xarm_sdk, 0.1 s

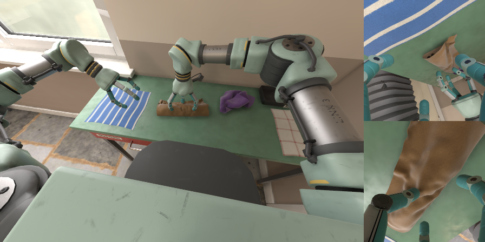R 493 79 801, 0 0 -100, -98 -18 0, 77, tips 0 -17 147, 53 31 146, -53 30 147. L 450 305 848, 1 -64 -76, 100 1 0, 103, tips 0 60 147, 51 -30 147, -51 -30 147. Base. Head 10 56. Camera 96 15 1247, 55 9 -83, 17 -99 0
right.set_servo_cartesian([492.9, 79.0, 800.6, 179.9, -0.2, -79.4])
right.set_gripper_position(458)
right.move_thumb(0.0, -17.0, 147.4)
right.move_index(52.9, 30.7, 146.4)
right.move_middle(-52.5, 30.2, 147.2)
left.set_servo_cartesian([449.8, 305.2, 848.0, -179.7, 40.1, 90.9])
left.set_gripper_position(614)
left.move_thumb(0.0, 59.6, 146.7)
left.move_index(51.1, -29.7, 146.8)
left.move_middle(-51.2, -29.7, 147.1)
base.move(0.0, 0.0, 0.0)
head.move(9.9, 55.9)

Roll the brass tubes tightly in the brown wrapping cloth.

right.set_servo_cartesian([492.7, 78.9, 800.5, 179.9, -0.2, -79.4])
right.set_gripper_position(428)
right.move_thumb(0.0, -23.0, 146.4)
right.move_index(43.9, 25.7, 146.4)
right.move_middle(-45.5, 26.2, 147.2)
left.set_gripper_position(617)
left.move_thumb(0.0, 59.8, 146.6)
left.move_index(51.4, -29.8, 146.8)
left.move_middle(-51.5, -29.9, 147.0)
